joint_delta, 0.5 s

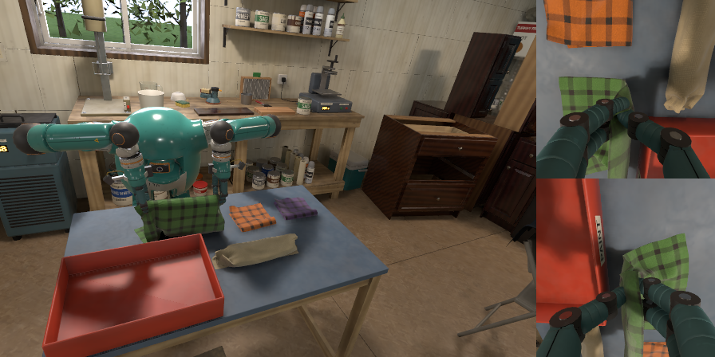R joints 132 61 -75 91 107 -91 -121, 556 -99 155, 8 14 -99, -100 -3 -8, 0, tips 0 -5 143, 12 7 145, -12 5 145. L joints 136 63 -81 93 -74 94 62, 549 141 148, 8 1 -100, 100 2 8, 0, tips 0 0 144, 12 -4 148, -12 -6 147. Torso joints 321. Base. Camera 1376 -113 689, -79 40 -46, 40 91 11

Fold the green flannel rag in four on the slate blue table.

R483550506629466543569500t500516491i500487494m500489494 L506538485623475452579500t500479487i500520489m500519490
